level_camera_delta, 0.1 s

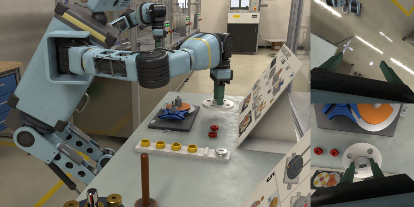R 231 344 1059, 1 100 1, -6 -1 100, 43. L 10 247 1582, 0 100 1, -6 -1 100, 110. Base. Camera 422, 0 32 95, 100 1 0

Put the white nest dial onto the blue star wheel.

R470465497500507500489 L500500500 B500500500
